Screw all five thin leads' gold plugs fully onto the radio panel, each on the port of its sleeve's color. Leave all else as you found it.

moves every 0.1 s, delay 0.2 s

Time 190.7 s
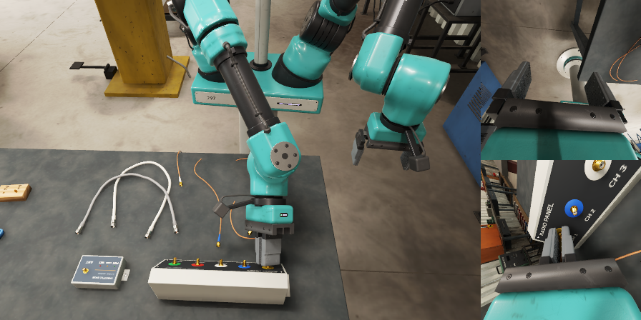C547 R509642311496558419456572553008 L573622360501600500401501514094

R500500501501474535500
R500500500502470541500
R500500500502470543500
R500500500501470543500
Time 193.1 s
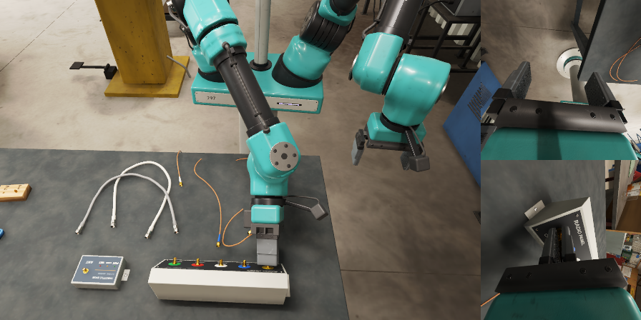C547 R509642311496558419468422446008 L573622360501600500401501514094

R500499499498531457500
R500499499498531457500
R500499500498531457500
R500499500498531457500
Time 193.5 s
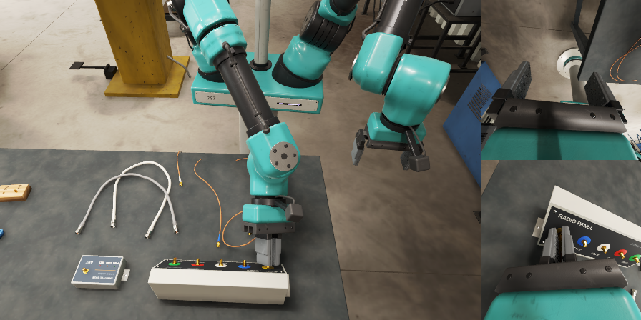C547 R509642311496558419410462477008 L573622360501600500401501514094

R500499500498531457500
R500499500498531457500
R500499500498530458500
R500499500498530458500
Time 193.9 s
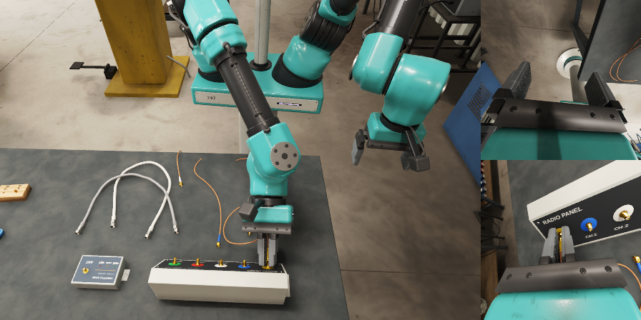C547 R509642311496558419406526523008 L573622360501600500401501514094

R500499500498528460500
R500499500499517476500
R500499500500506492500
hold
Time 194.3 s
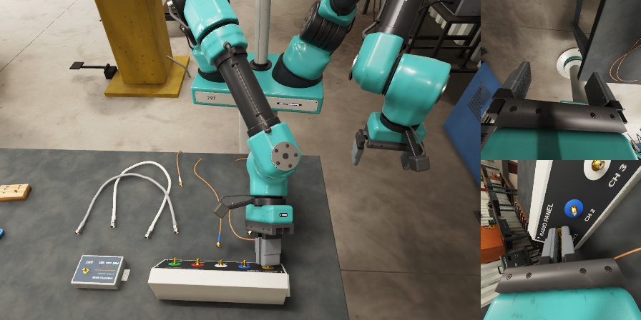C547 R509642311496558418457573553008 L573622360501600500401501514094

hold
R500499500500497504510
R500499500500493510508
R500500500501484523500
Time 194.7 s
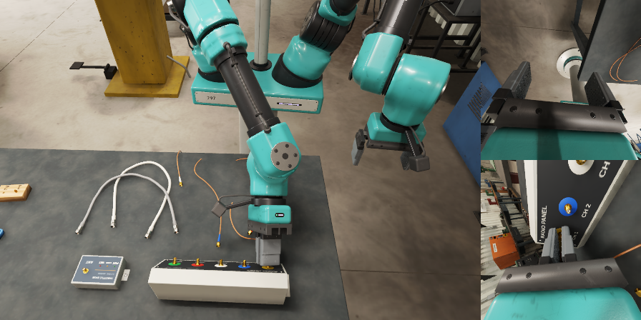C547 R509642311496558419465576555008 L573622360501600500401501514094

R500501500502475536500
R500501500502471541500
R500500500502470542500
R500500500502469542500
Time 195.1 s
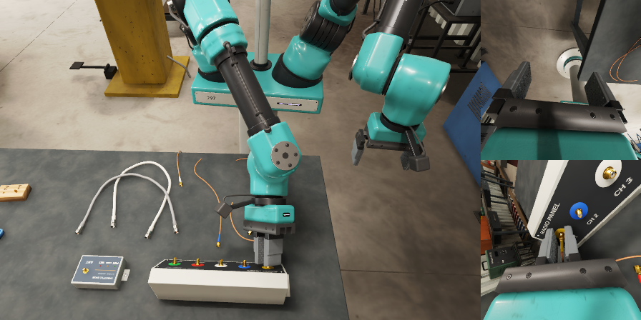C547 R509642311496558418430557544016 L573622360501600500401501514094

R500500500502470542500
R500500500502470542500
R500500500502469543500
R500500500502469543500
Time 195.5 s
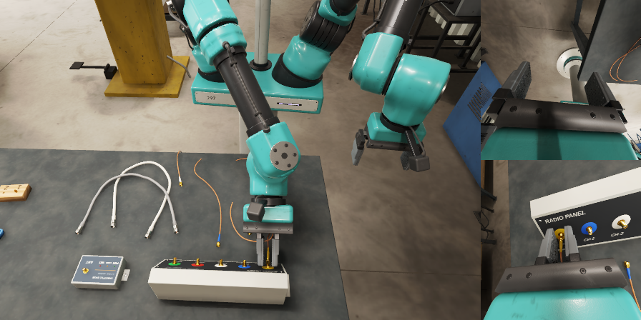C547 R509642311496558419400499504016 L573622360501600500401501514094

R500500500501470542500
R500500500501470542500
R500500500502470542500
R500500500502470542500
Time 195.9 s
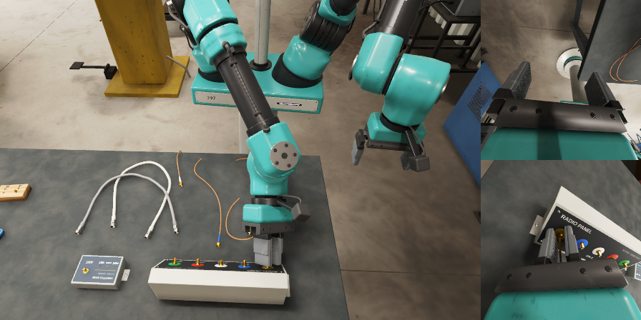C547 R509642311496558419423447465016 L573622360501600500401501514094

R500500500502470542500
R500500500502470543500
R500500500501473539485
R500500500501485520500
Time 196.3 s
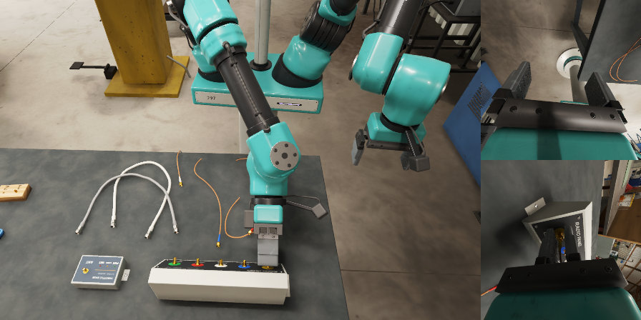C547 R509642311496558419501419442016 L573622360501600500401501514094

R500500500500500499500
R500499499499514480500
R500499499499524467500
R500499499498527462500
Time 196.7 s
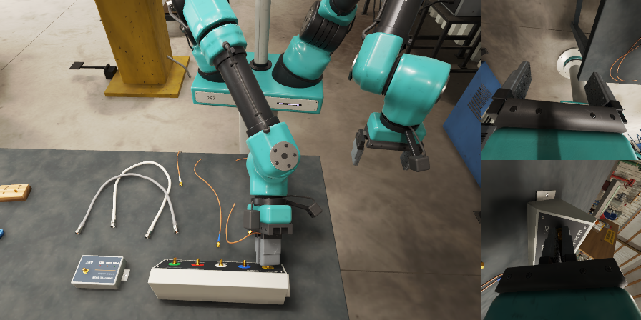C547 R509642311496558419539426445008 L573622360501600500401501514094

R500499499498528461500
R500499499498528460500
R500499499498528460500
R500499499498528461500
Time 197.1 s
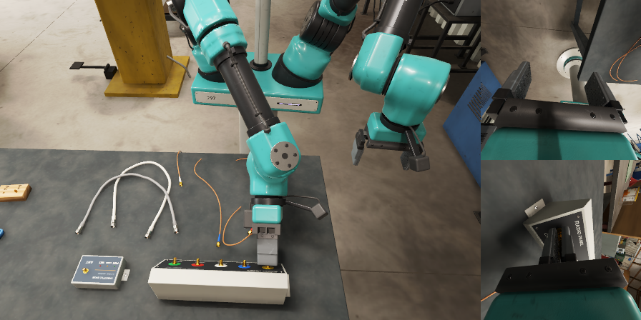C547 R509642311496558419475421444008 L573622360501600500401501514094

R500499499498528461500
R500499499498528461500
R500499499498528461500
R500499499498528461500
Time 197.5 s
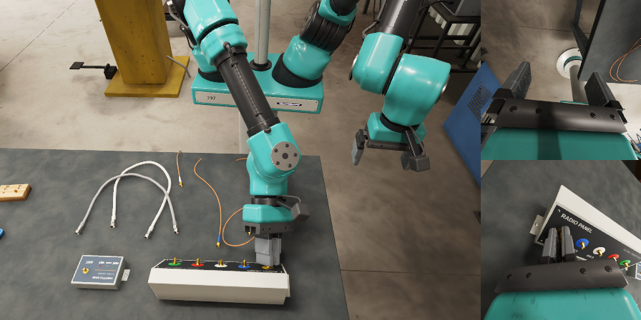C547 R509642311496558418417453470008 L573622360501600500401501514094

R500499500499527463500
R500500500499516477500
hold
R500500500500501499500
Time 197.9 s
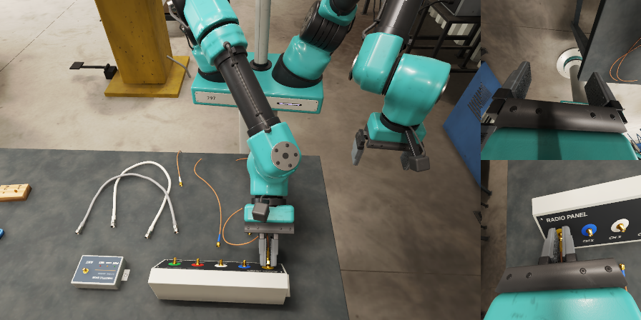C547 R509642311496558419401507510009 L573622360501600500401501514094

hold
hold
hold
hold
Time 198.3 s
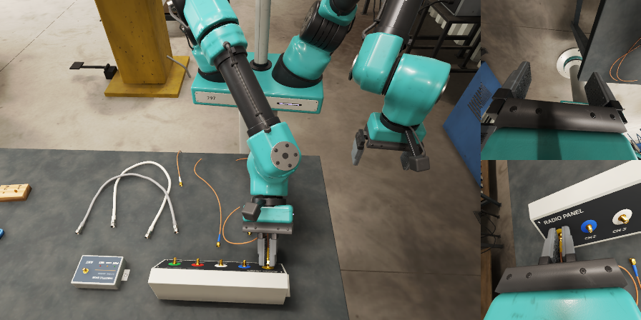C547 R509642311496558418402514515008 L573622360501600500401501514094

R500501500
hold
hold
R500501500500500500514
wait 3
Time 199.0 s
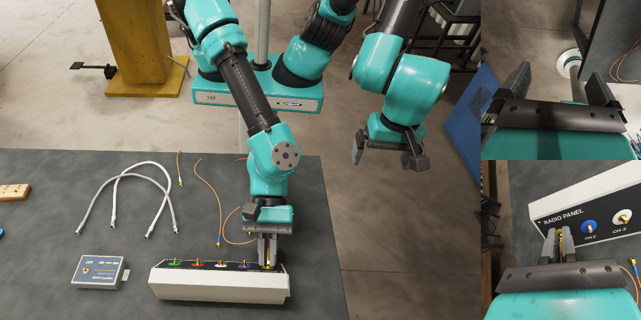C547 R509642311496558418402514514014 L573622360501600500401501514094

R500500500500498502500
R500500500501496505500
R500500500501496506500
hold
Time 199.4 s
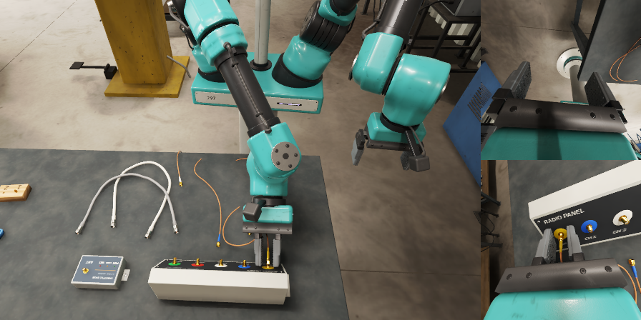C547 R509642311496558418401511512022 L573622360501600500401501514094

R500500500500499501500
hold
hold
hold
hold
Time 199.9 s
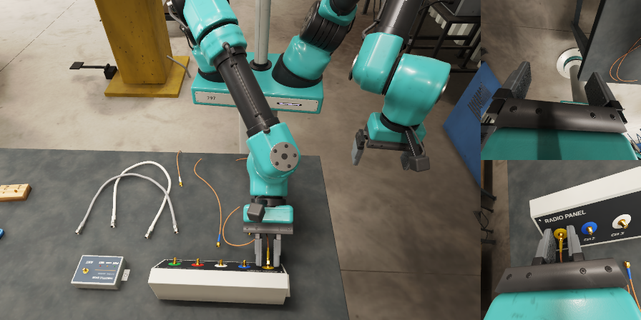C547 R509642311496558419401507509022 L573622360501600500401501514094

hold
R500496501
R500491501
R498483503499500500500
R495478505499500500528
R488475509498500501500
R479478513498501502500
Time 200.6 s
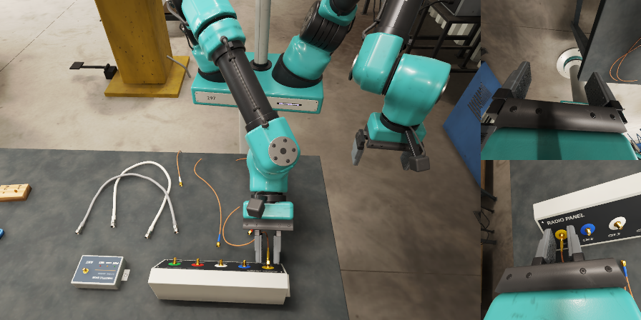C547 R509638312496558418401507509022 L573622360501600500401501514094

R469484519498501503500
R463494523498501503500
R463507523498500503500
R467519521500499503500
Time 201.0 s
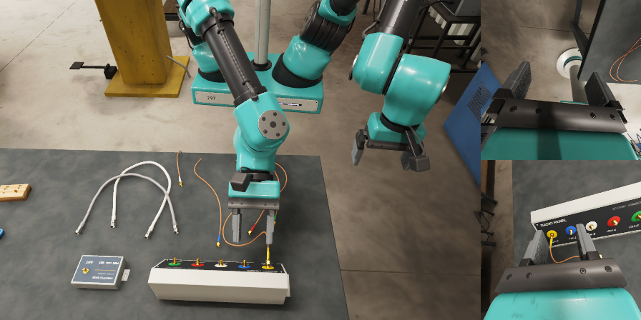C547 R500629318494555417401504510050 L573622360501600500401501514094

R475529516501499502500
R483534511501499501500
R490530507501499501500
R495520504500499501500
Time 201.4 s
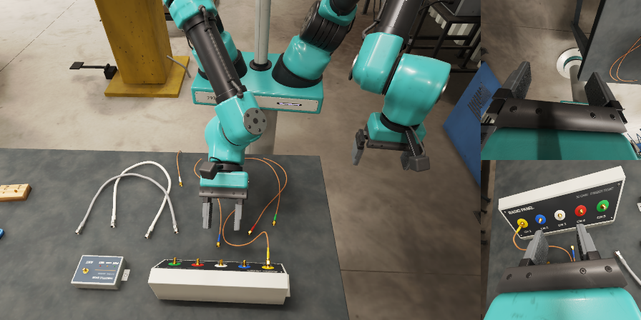C547 R486636327493554416400501509050 L573622360501600500401501514094

R498510502500499500500
hold
hold
R500500500
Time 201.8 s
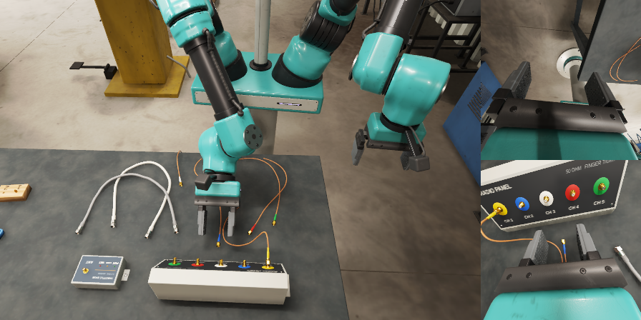C547 R483645329494554416400500507050 L573622360501600500401501514094

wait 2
R497502498500501500510
R493505497
R489507495
R488508495
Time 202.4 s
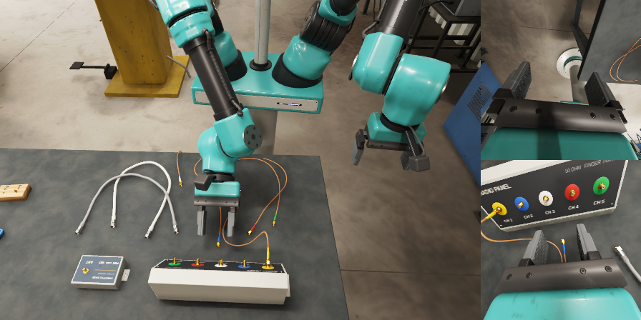C547 R482645328494554416400500507056 L573622360501600500401501514094

R491509496500501500500
R495508498
R498508499
R499508499
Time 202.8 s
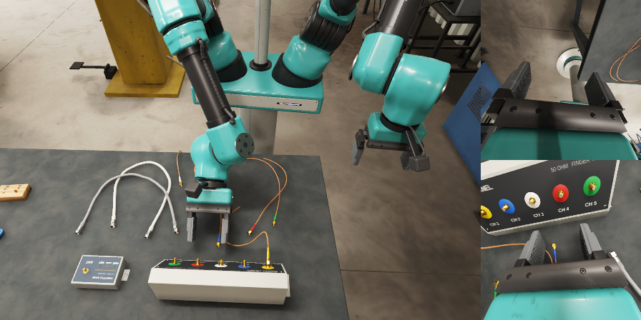C547 R478649326493554416400500508060 L573622360501600500401501514094

R500506500
R500504500
hold
R500501500
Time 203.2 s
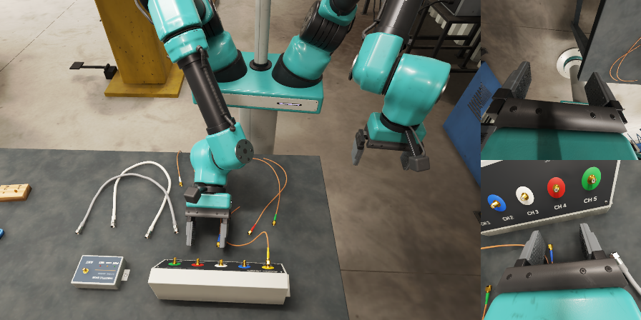C547 R477652326493554416400500508060 L573622360501600500401501514094

R500500500500500500460
R500500500500500500460
R500500500500500500460
R500500500500500500465
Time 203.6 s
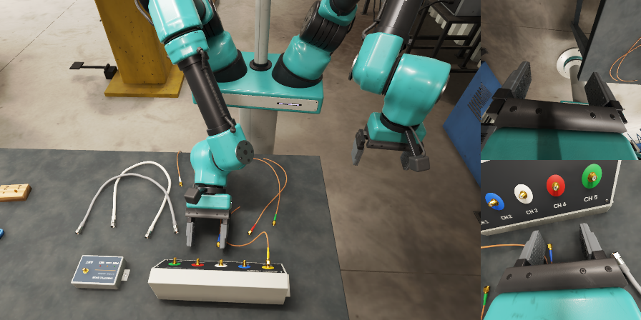C547 R477653326493554416400500508057 L573622360501600500401501514094

hold
hold
hold
hold
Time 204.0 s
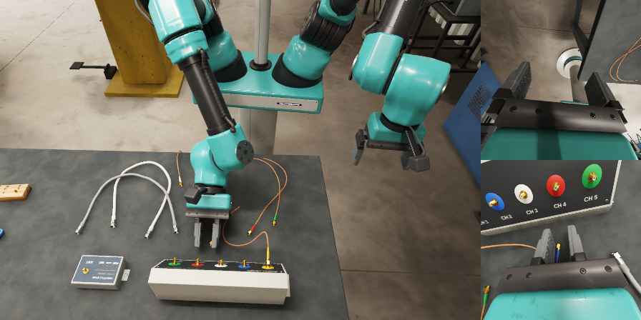C547 R477653326493554416400500508021 L573622360501600500401501514094

R500499501500501500523
R501496503500505500500
R502493505500509500500
R502493507500511501500
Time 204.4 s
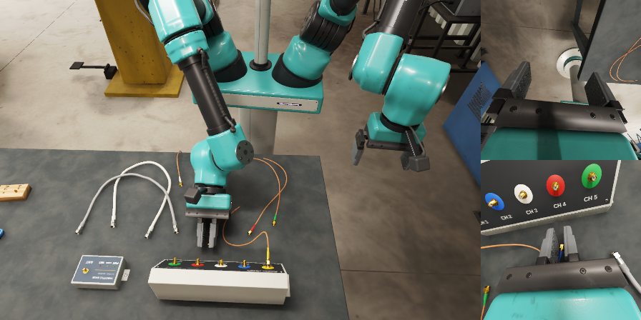C547 R477653326493554416400500509018 L573622360501600500401501514094

R502494507500510501500
R501497504500506500500
hold
hold
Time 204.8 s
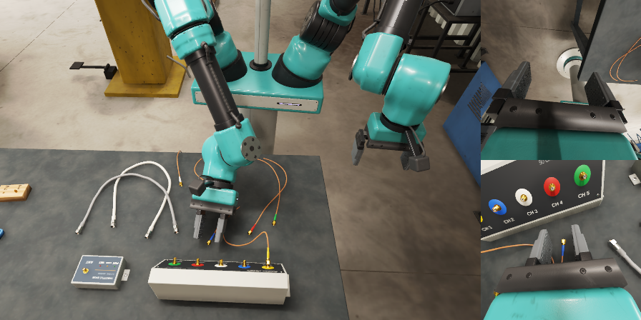C547 R478650329480554418403500523036 L573622360501600500401501514094

hold
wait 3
R500500500500504500486
R500500501500508500500
R500502502500511500500
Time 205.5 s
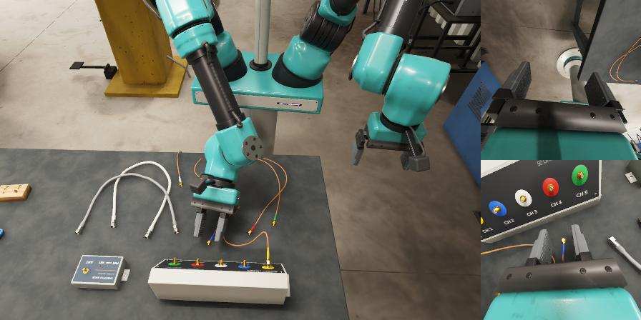C547 R478650329478554419403500526034 L573622360501600500401501514094

R500504502500512500500
R500506501500508500500
R500508501
R499506500500501500500
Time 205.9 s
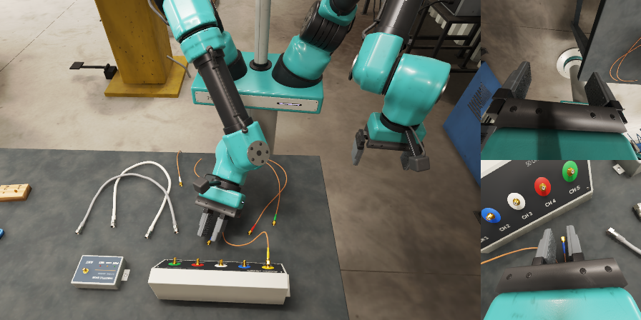C547 R478651330466554423409500540022 L573622360501600500401501514094

R500504500
hold
R500501500
hold
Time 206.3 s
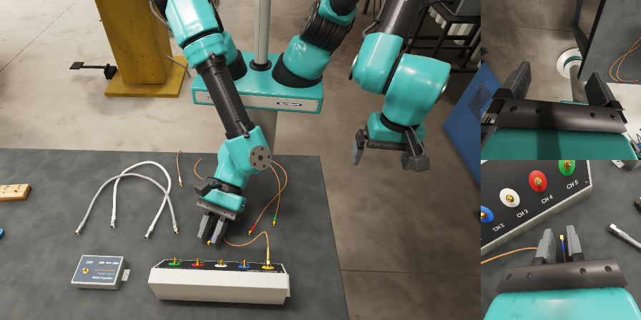C547 R478653330465554424409500542022 L573622360501600500401501514094

hold
hold
hold
hold
R500501500500500500478
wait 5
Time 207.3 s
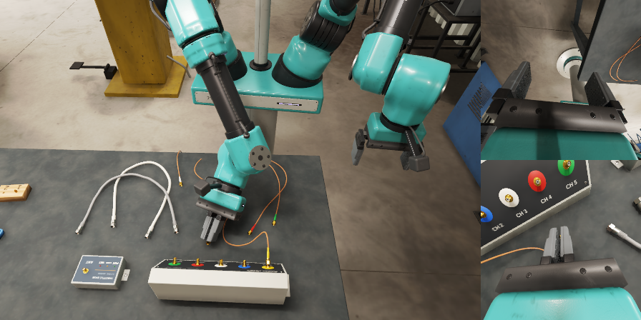C547 R478653330464554424409500542004 L573622360501600500401501514094

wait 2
R500498500
R500495500
R500489499501500500500
R500483499503501501500
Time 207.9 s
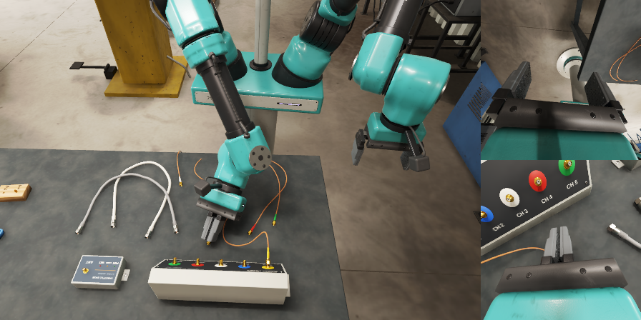C547 R478653330465554424409500542003 L573622360501600500401501514094

R501478499506502503500
R501475499509503504500
R503472498511503504500
R505472497514501502500
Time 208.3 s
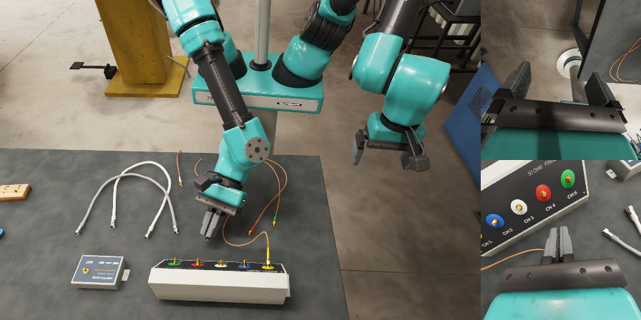C547 R478647330463556426410497543003 L573622360501600500401501514094

R508473495515499500500
R511475492515498497500
R516481489515495495500
R519487486514493494500
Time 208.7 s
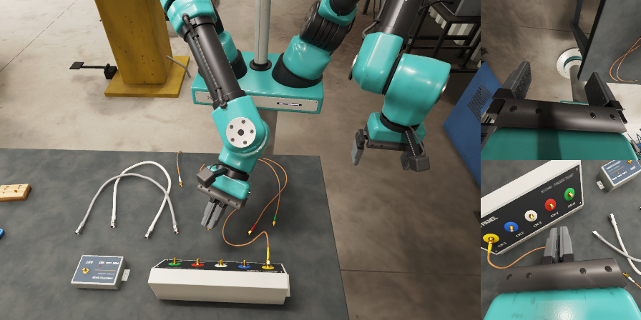C547 R480634329459569440411484543003 L573622360501600500401501514094

R521494484513491493500
R522500483512490492500
R520506484511489491500
R518510487510489490500
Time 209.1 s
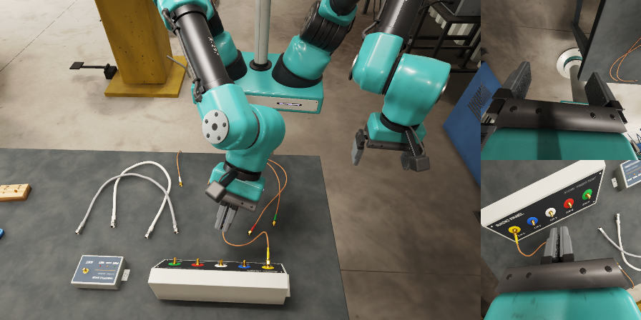C547 R489627323470583453406483531003 L573622360501600500401501514094

R514514490510489490500
R509516493509490491500
R504516495506493494500
R501514495504495496500
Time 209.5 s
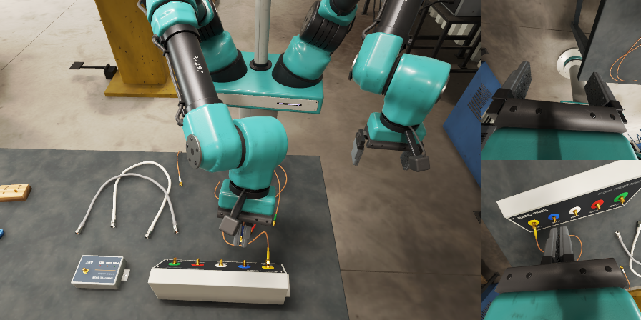C547 R496630318487592463401492515003 L573622360501600500401501514094

R499509495
R499505496
hold
hold
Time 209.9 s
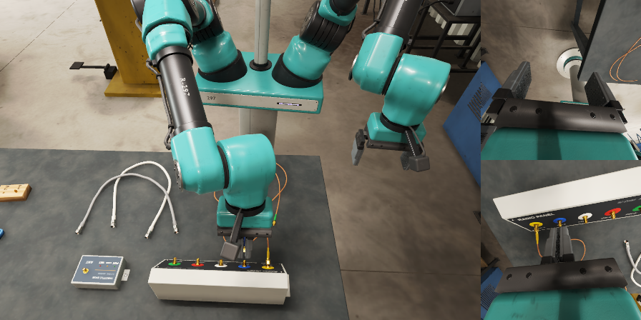C547 R498636315498596470400500504003 L573622360501600500401501514094

hold
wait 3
R500502498
R500503496
R500503496
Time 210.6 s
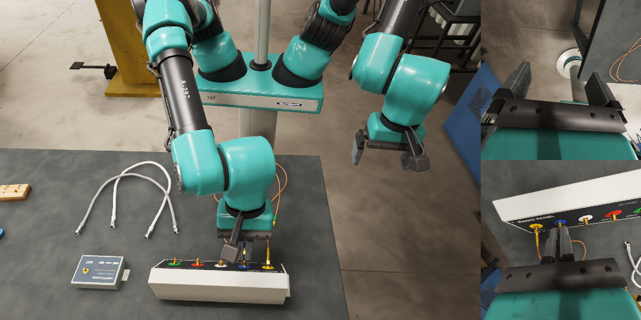C547 R498636314498595470400500505003 L573622360501600500401501514094

R501503496
R501503497
R500502498
R499501498
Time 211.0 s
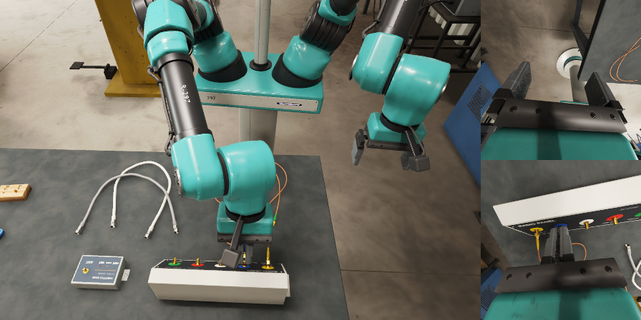C547 R498638313498595470400500505003 L573622360501600500401501514094

R499502498
R500501498
R500501498
hold
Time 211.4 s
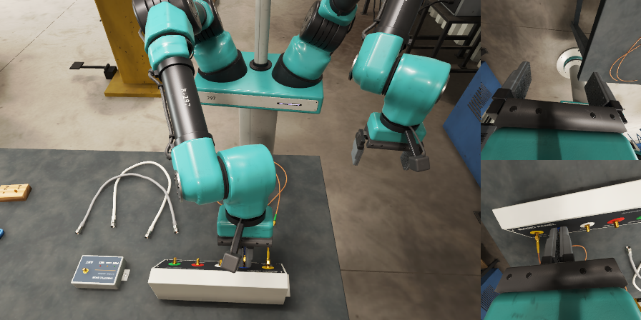C547 R498638312498595470400499505003 L573622360501600500401501514094

hold
hold
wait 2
R500501499500500500517
hold
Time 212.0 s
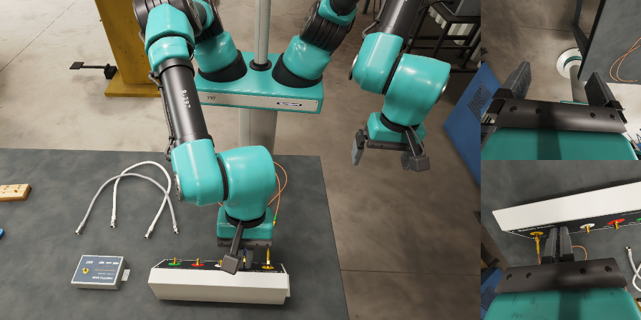C547 R498639312498596471400499504003 L573622360501600500401501514094

R500500500
hold
hold
hold
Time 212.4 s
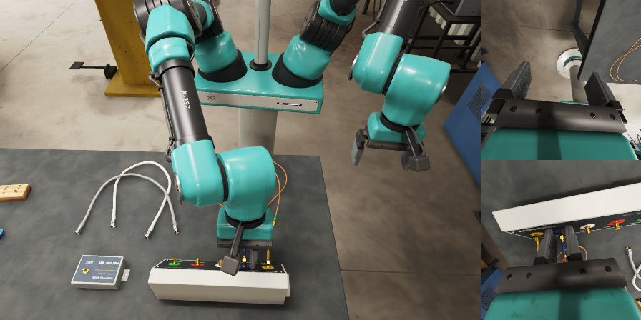C547 R498639311498596471400500504020 L573622360501600500401501514094

R500501500498500500500
R500501500496500500500
R500501500493500501500
R499502500488500501500
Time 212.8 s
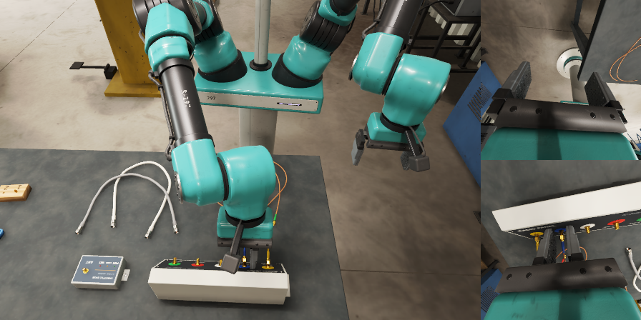C547 R498639312498595469400500504020 L573622360501600500401501514094

R500503500485501501500
R500503501484500501500
R501503501484500500500
R500503501485500500500
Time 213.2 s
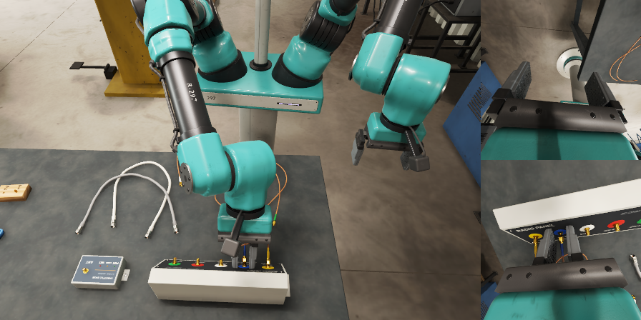C547 R498640311496588452400499506020 L573622360501600500401501514094

R500502501486500501500
R500503501487500501500
R501503501489500500500
R501502501490500500500
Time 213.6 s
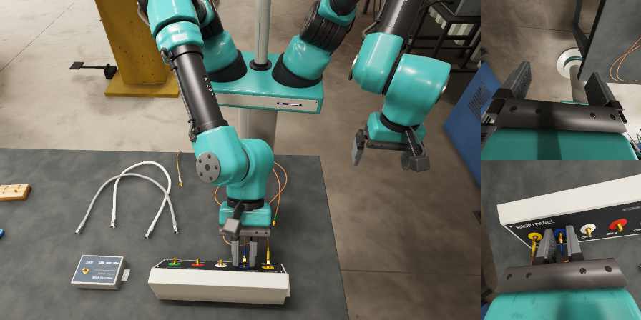C547 R497641312496575433400499505020 L573622360501600500401501514094

R499502500491500501500
R500501500491500501500
R501500500492500501500
R501500499495500500500
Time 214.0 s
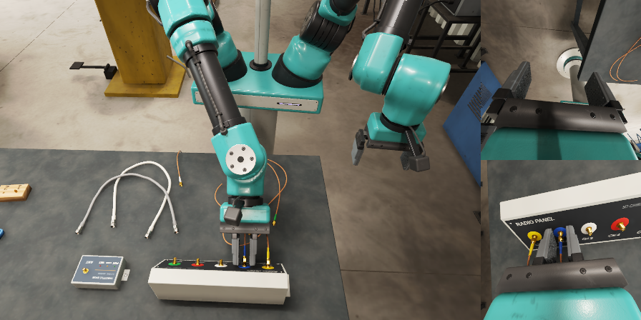C547 R498642312496565424400500505020 L573622360501600500401501514094

R500500499497500500500
hold
hold
hold
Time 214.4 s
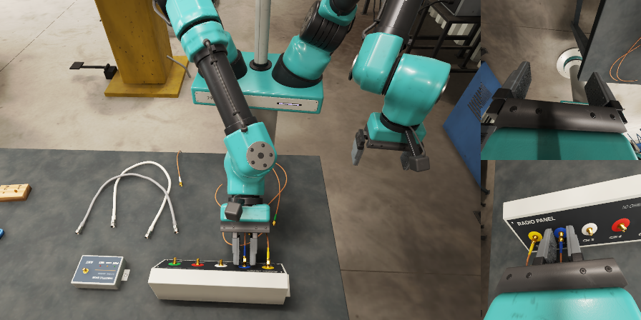C547 R498642312497558419400500504020 L573622360501600500401501514094

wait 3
R499501500500496506495
R499501499501491514500
R500500499501485521500
R500500500501481527500
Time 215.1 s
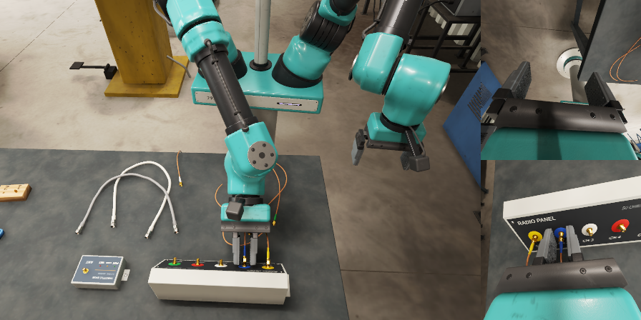C547 R498642312496558418400496502020 L573622360501600500401501514094

R500500500501479529500
R500500500501481527485
R500499500500491513500
R500500500500502496500
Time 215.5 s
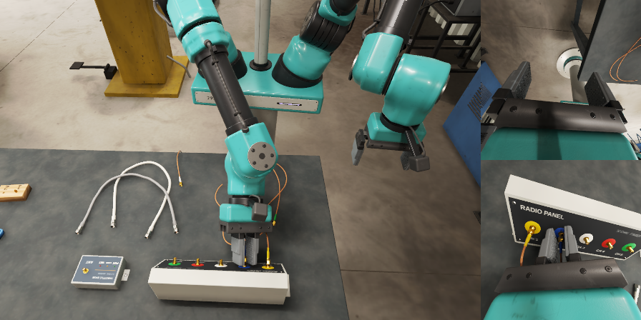C547 R498642312496558419412460476015 L573622360501600500401501514094

R500500500500514480500
R500500500499523468500
R500500500498526463500
R500500500498526463500
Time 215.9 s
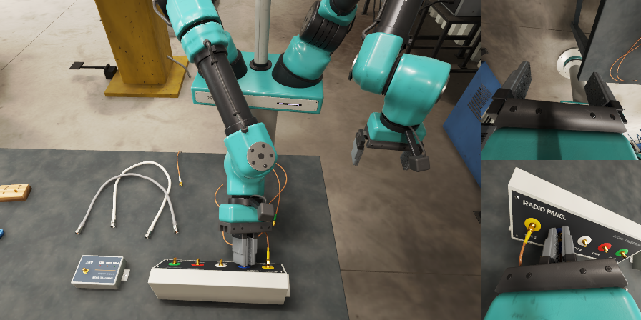C547 R498642312496558419414457473008 L573622360501600500401501514094

R500500500499526463500
R500500500499527463500
R500500500499527463500
R500500500498527463500
